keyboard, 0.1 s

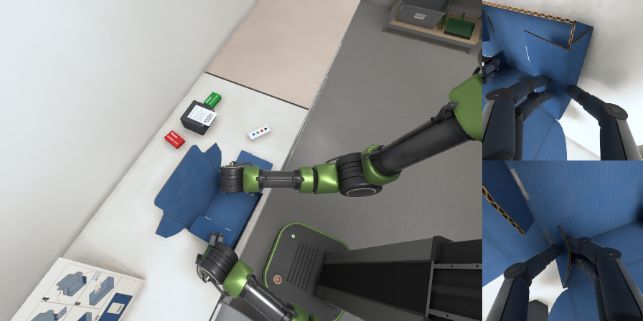R -78 849 291, -32 95 3, -63 -19 -75, 2, tips 0 -10 145, 12 10 146, -12 8 146. L -135 824 67, -12 84 52, -43 44 -79, 22, tips 0 15 144, 12 -28 146, -12 -21 147. Base. Camera 903, -4 91 42, 100 4 0

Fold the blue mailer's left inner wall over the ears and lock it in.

R> d2 r6 z12 thumb 0 -6 0 index 0 5 0 middle 0 5 0 L> x15
